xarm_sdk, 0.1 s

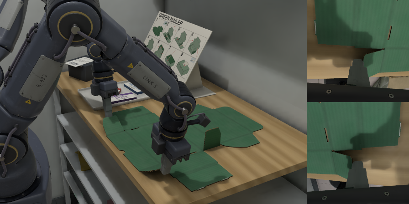R 434 -282 838, 0 21 -98, 4 -98 -21, 0. L 418 84 837, 1 -21 -98, 4 -98 21, 0. Base. Camera 17 -1002 1411, 42 80 -42, 89 -46 0
right.set_servo_cartesian([433.8, -281.5, 838.4, -167.7, -0.3, 2.1])
right.set_gripper_position(0)
left.set_servo_cartesian([418.5, 83.6, 836.7, 167.6, 0.2, 2.5])
left.set_gripper_position(0)
base.move(0.0, 0.0, 0.0)

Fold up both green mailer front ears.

right.set_servo_cartesian([432.8, -259.6, 853.2, -165.0, -0.4, 2.4])
left.set_servo_cartesian([419.6, 62.0, 852.0, 165.1, 0.0, 2.5])
left.set_gripper_position(1)
base.move(0.1, -0.1, 0.0)
